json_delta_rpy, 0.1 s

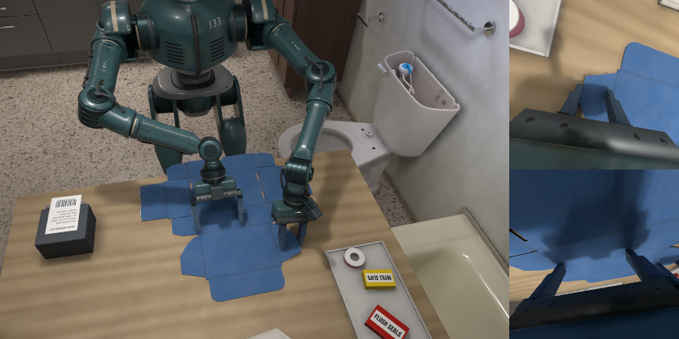R 581 -17 18, 59 0 -80, 1 100 0, 110. L 683 160 18, 40 -11 -91, -1 -99 12, 42. Base. Camera 1167 -99 924, -63 19 -75, 24 97 4

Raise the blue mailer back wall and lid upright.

{"left": {"grip": 0.36}}
